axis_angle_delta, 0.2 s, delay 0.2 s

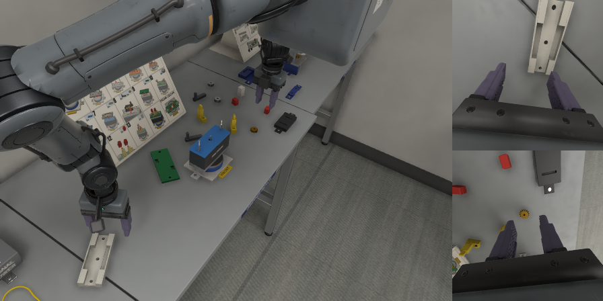R 193 -256 121, -1 0 -100, -100 0 1, 40. L 268 387 83, -1 0 -100, 87 49 0, 71. Base. Camera -190 706 858, 34 -64 -69, -84 -54 8

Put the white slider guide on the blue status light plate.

right position: 0.0 0.0 0.0
left position: 0.3 5.2 -3.7; rotation: -0.07 -0.11 0.99 2.3
base: 0.0 0.0 0.0
